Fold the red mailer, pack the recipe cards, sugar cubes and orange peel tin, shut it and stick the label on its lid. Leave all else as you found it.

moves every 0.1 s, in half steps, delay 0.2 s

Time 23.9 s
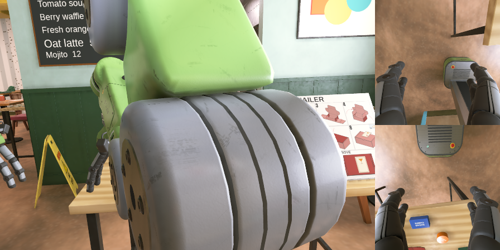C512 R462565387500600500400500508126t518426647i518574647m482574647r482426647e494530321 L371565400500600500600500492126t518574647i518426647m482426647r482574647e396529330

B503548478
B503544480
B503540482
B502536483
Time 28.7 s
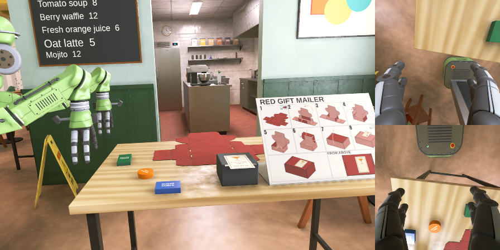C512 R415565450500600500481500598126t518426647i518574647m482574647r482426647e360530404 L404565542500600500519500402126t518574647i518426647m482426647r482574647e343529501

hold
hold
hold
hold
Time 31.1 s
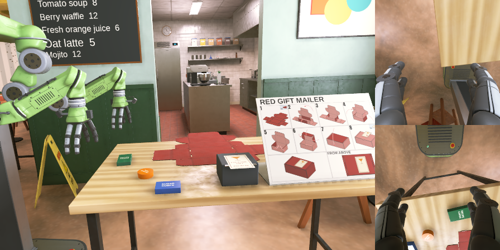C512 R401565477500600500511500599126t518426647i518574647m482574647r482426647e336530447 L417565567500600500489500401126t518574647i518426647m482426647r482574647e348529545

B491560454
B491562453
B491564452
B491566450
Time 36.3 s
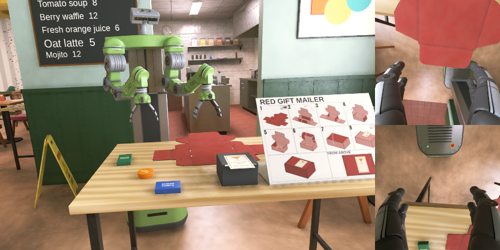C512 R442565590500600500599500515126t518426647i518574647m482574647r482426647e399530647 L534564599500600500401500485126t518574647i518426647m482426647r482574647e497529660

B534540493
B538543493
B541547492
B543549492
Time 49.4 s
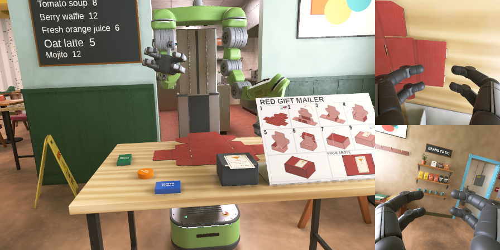C512 R490489443504482402404471501047t518468631i518532630m482532630r482468630e479507582 L597579519484599499599516507047t518532631i518468631m482468631r482532631e582528592

R531540514500480562500e494492502
R525550514502480564500e494500500
R519556513504484564500e496504500
R511560513506486565500e496510500
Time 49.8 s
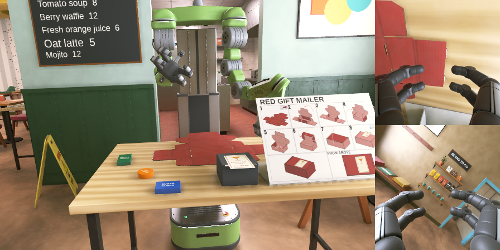C512 R498496445525488404430430490047t518468631i518532630m482532630r482468630e478502583 L597579519484599499599516507047t518532631i518468631m482468631r482532631e582528592

R503564514506486565500e496520500 Le500502498
R493568516508488563500
R487574517510488563500
R479576521512486565500
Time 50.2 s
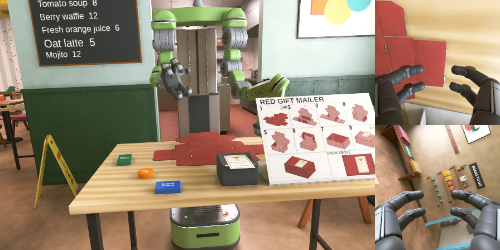C512 R501510448538508408474405481047t518468631i518532630m482532630r482468630e477504583 L597579519484599499599516507047t518532631i518468631m482468631r482532631e582529592

R471578522514488565500
R462580526516488563500
R456580531518486561500
R455582541524482558500
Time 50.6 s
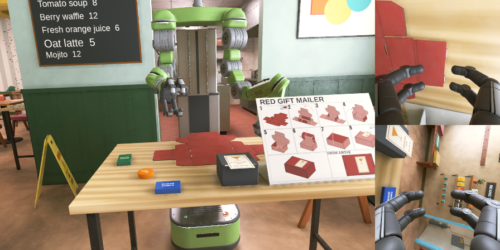C512 R497528452536534413523407473047t518468631i518532630m482532630r482468630e476504584 L597579519484599499599516507047t518532631i518468631m482468631r482532631e582528592

R460590556531476550500
R465592572535468544500
R468588584540464539500
R468582592542460535500
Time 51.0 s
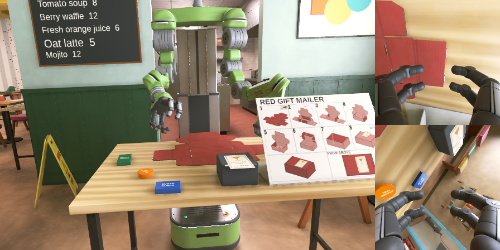C512 R487548461527562426564431466047t518468631i518532630m482532630r482468630e475503585 L597579519484599499599516507047t518532631i518468631m482468631r482532631e582528592

R468572596540456531500
R465564600540454527500
R461556606542454525500
R457546605543452523500
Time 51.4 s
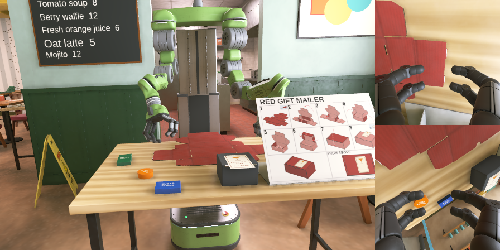C512 R480567481524586456588461474047t518468631i518532630m482532630r482468630e474503585 L597579519484599499599516507047t518532631i518468631m482468631r482532631e582528592

R455536605543450519500
R465524582533462512500
R483510539518482505500
hold
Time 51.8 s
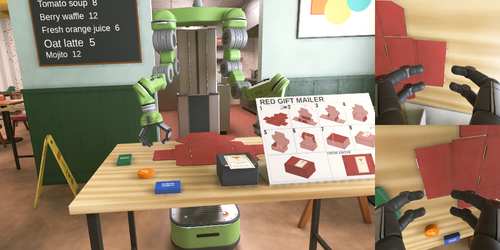C512 R470578505518598492598482500047t518468631i518532630m482532630r482468630e473502585 L597579519484599499599516507047t518532631i518468631m482468631r482532631e582528592

hold
hold
R502498502
R502504502e500510500 L500504502e500498498
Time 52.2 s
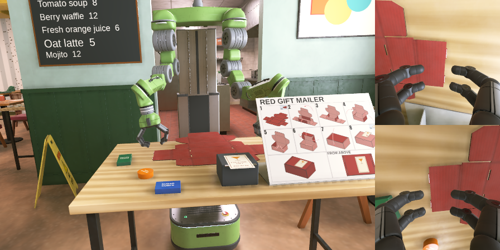C512 R468579510516599501599484506047t518468631i518532630m482532630r482468630e473502584 L597579519484599499599516507047t518532631i518468631m482468631r482532631e582528592

R506532502e500508500 L498530500e500510500
R510556501 L496556500
R510552501 L494554500
R508536501 L494536500
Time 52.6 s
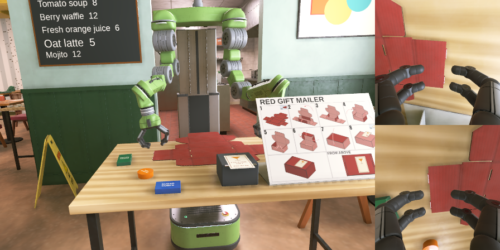C512 R468581510516599501599484506047t518468631i518532630m482532630r482468630e473503584 L597581519484599499599516507047t518532631i518468631m482468631r482532631e582529592

R504522502 L496520502
R502512504 L498510504
L498508504
R500506504r500499501 Lr500501500
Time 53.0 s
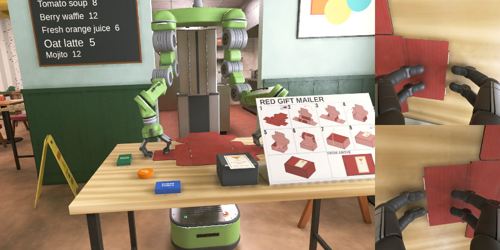C512 R470591510516599501599484506047t518469630i518532630m482532630r482469630e473506582 L596591518484599499599516507047t518532630i518468631m482468631r482531631e581532592

Rt500499501
Lr500501501
R502504504t500498501 L496506504
R510502505 L488502503t500501502
R518500505r500498501e506506506 L480500503r500502502
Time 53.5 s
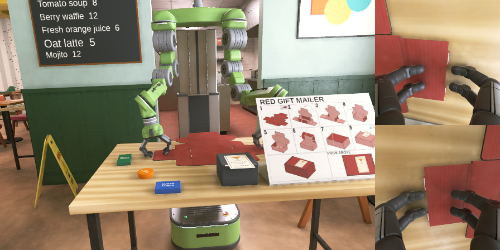C512 R470591510515599501599485506046t518469630i518532630m482532630r482469630e473506582 L596591518485599499599515507047t518531630i518468631m482468631r482531630e581532592

R518502505t500499501r500499501e506510506 L480502503
R514500505e504512504 L486502503e498502502
R510496505r500500501e502510504 L490498503e500494500
R506494504t500503500e502506504 L494494504r500498500e500492500
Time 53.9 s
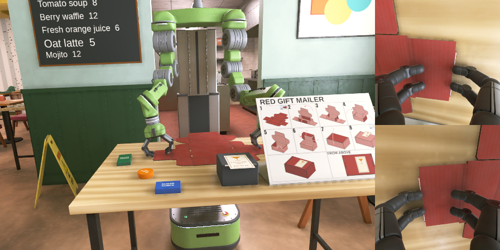C512 R472591510515599501599485506050t518466631i518532630m482532630r482466631e474507583 L593591518486599499599514507050t518534631i518468631m482468631r482534631e580532593

R504490502r500503500e502502504 L496490502t500496500e500496500
R504488502t500505499r500504499e502504504 L496488502t500495499r500496499e500498498
R504486502t500506499r500505499e502506504 L496486502t500494499e500496498
R506486504t500507499e502504504 L494486502t500494498r500495499e500496498
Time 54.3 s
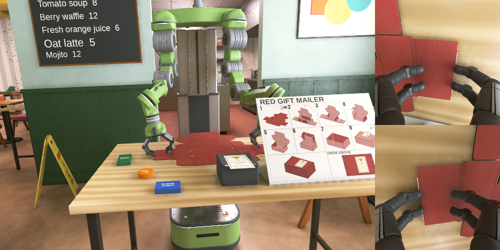C512 R473589511515599501599485506051t518464632i518532630m482532630r482465632e474509584 L593590518485599499599515507051t518535633i518468631m482468631r482535632e580531593

R506486502t500507498r500506499e502504502 L494486502t500495499m500501500e500496498
R508486503t500508497r500506498e502504502 L492486501t500494499i500504499m500505499r500493499e500496498
R508486503r500506498e502504502 L492486501t500492498i500507498m500508498r500490498e500496498
R508488503t500508498r500506498e502504502 L490486501e498498498
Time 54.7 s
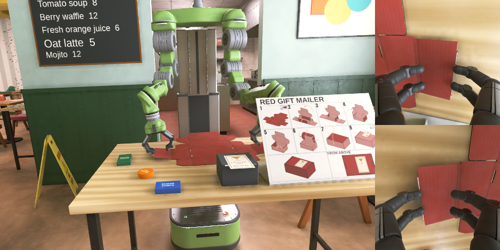C512 R473587511515599501599485506050t518465632i518532630m482532630r482466632e474510585 L593587518485599499599515507051t518535633i518468631m482468631r482534632e580530593

R510488503r500506498e502504502 L490488501t500494498i500503499m500502499r500493498
R512488503t500508500e502504502 L488490501t500496499i500499501m500498501r500495499
R512490503r500506499e502504502 L486490501t500497499i500497501m500496501r500497499
R512490503r500506499 L486488501i500496501r500497500
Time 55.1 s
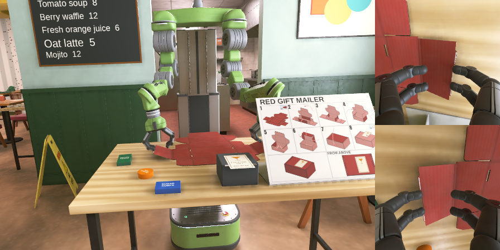C512 R474584511515599501599485506049t518466631i518532630m482532630r482467631e474510586 L592584518485599499599515507043t518534632i518474629m482475629r482533632e580530593

R514490503t500509499r500503500 L488488501t500497500m500497501r500497500
R514490503500500498500r500498501 L486488501i500497501r500497500
R516488503r500496501e502504504 L486488501r500498500
R518486503t500510498e504508504 L484488501m500498500
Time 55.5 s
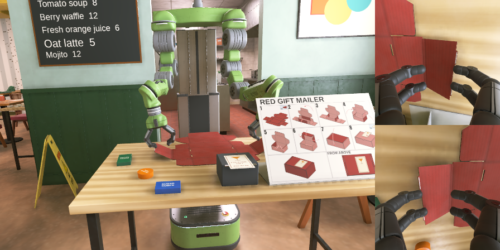C512 R475581511515599501599485507050t518466633i518532630m482532630r482472630e475510586 L590581518485599499599515507049t518536633i518471630m482471630r482534632e580529593

R520486503t500510498e504506504 L482486501t500496499
R522488503t500510498e504502504 L480486501i500499500
R518494503e502504502 L484492501i500500499m500501500r500496499
Lt500495499i500501499r500495499
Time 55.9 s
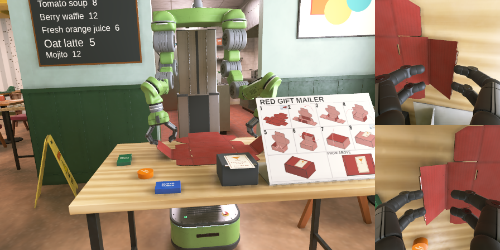C512 R477577511515599501599485507047t518468632i518532630m482532630r482469631e475511587 L588577518485599499599515507051t518536633i518469631m482469631r482535632e580528593

Lt500495499i500502499m500503499r500494499
Rt500504501 L496504502
Rt500503501 Lr500496500
Rt500502502 Lt500497500m500499500
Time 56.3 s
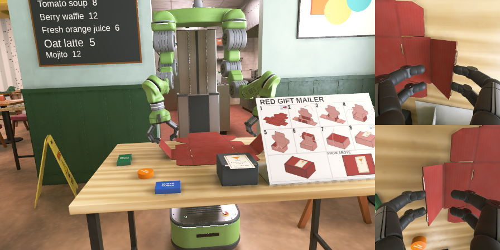C512 R479576511515599501599485507043t518472630i518532630m482532630r482469631e475511587 L587576518485599499599515507048t518535632i518470630m482471630r482533631e579527593

Rt500501502 Lr500498500
R496514502t500501502 L504510502t500498500i500499500
R474528500t500501501 L526526504r500499500
R456536499 L546534505i500498501m500499501
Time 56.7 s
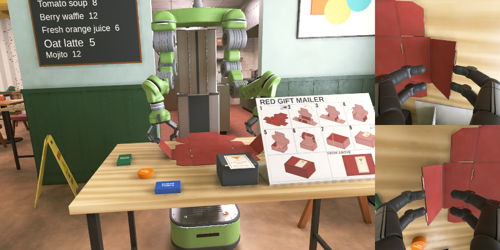C512 R479576511515599501599485507044t518471631i518532630m482532630r482469631e475511587 L587576518485599499599515507048t518534632i518471630m482471630r482533631e579527593

R450534499t500501500 L554530505t500498499m500498500r500499499
R456510499t500497499 L544510507m500498501
R478470503 L520470505i500499500
R514448507 L484448505500500498500t500496500i500503500m500503501r500496500
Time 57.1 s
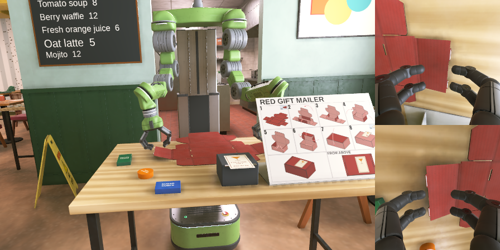C512 R469583510516599502598484507044t518471632i518532630m482532630r482469631e473514585 L597583519484599499598516507047t518532631i518469631m482469630r482532631e581529592

R561462516502500502500 L437456510500500494500t500498500i500505499m500505499r500495499
R595482526e520502525 L403476514501500492500t500501500i500501500m500501500r500499500
R602494541504500500500e518514535 L393498517501500492500t500498499i500502499m500502499r500499500
R586506558504500500500 L392514521503500492500t500492497i500508497m500509497r500492497
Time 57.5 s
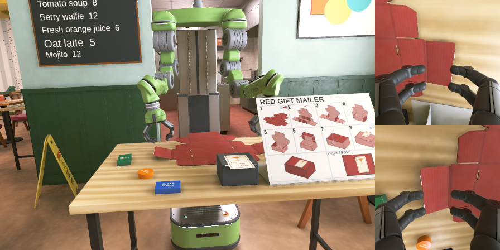C512 R477575512515599502599485506047t518469631i518532630m482532630r482469631e474511587 L589574520487599499599513507042t518529631i518472631m482472630r482528630e580527594

R557520580504500500500 L392524525503500492500t500498500i500502500m500502500r500499500
R528532590 L398532525501502492500t500500501i500499501m500499501
R513542583504500498500 L406540524500502494500r500503502
R504548562 L421546517500500494500
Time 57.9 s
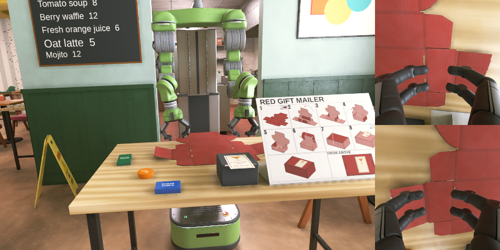C512 R492577526513599504599486506047t518469631i518532630m482532630r482469631e477513599 L566578524495600500600505507034t518526630i518476629m482476629r482525629e575528600

R502550532 L445548506500500496500
R501542512502500500500 L468548502500500498500
R502520502 L488538499
R502508502 L500530502
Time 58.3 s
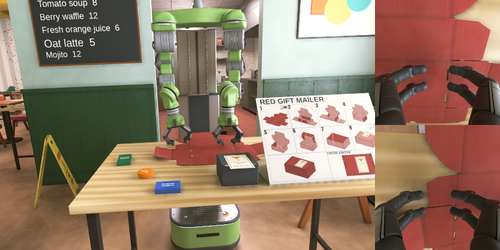C512 R493588538514599505599486506047t518469631i518532630m482532630r482469631e476515610 L551588527500600501600500506038t518527631i518473631m482473631r482527631e572530601

R502512502 L502524502498500500500
R504516502 L502528504
R512510501
R518504499 Li500499502m500499502
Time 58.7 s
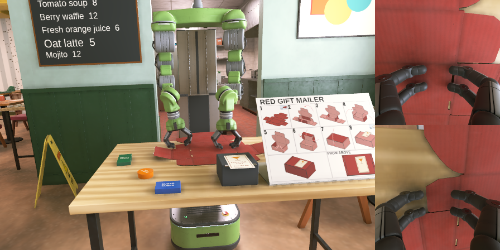C512 R494591538514599506599486506047t518469631i518532630m482532630r482469631e476516609 L550592527500600499600500507038t518527629i518473629m482473629r482527629e572531601

R516504499 Lt500500502i500499503r500500502
R512502499r500500501
R510496499 Lt500500503m500498503r500500503
R508490499 Li500498504
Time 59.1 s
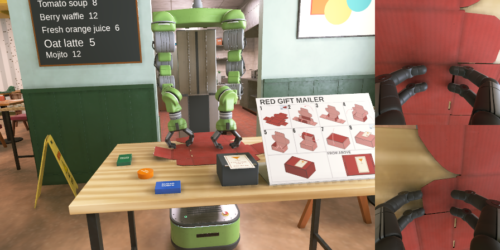C512 R496591538513599505599487506050t518466631i518532630m482532630r482466630e476517609 L550592527501600499600500506039t518528629i518473629m482474629r482528629e572531600

R506486498t500505498r500504500 Lm500497503
R506484498 Li500497504m500497503r500500503
R508482497t500506497r500505499 Li500497504
R512480497t500506498 Lt500499503m500496503
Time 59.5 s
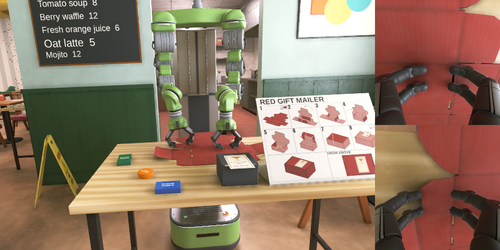C512 R496589538513599505599486506050t518465632i518532630m482532630r482465631e476516609 L550592527501600499600499506038t518528630i518473629m482474630r482528630e572531600

R516476497r500505499 Li500497504
R520474497t500507498r500506499 Li500496505m500496504
R524474498 Lr500501503
R516476499t500507498r500506499
